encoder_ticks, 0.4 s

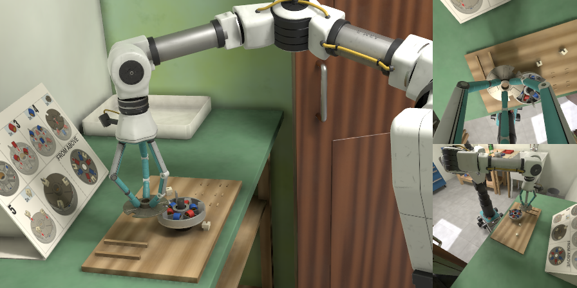R joints 111 7 -110 62 -68 81 -15, 623 80 114, 1 0 -100, -41 -91 0, 23, tips 0 -17 199, 16 9 199, -16 9 199. Torso joints 285. Base. Camera -205 874 722, 57 -72 -40, -80 -60 -6
3311,2125,793,2757,1275,2973,1881,23,0,-17,199,16,9,199,-16,9,199,285,0,0,2048

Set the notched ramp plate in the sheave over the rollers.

3344,2260,765,2920,1265,2943,2001,8,0,-7,196,1,1,194,0,-1,193,287,0,0,2048
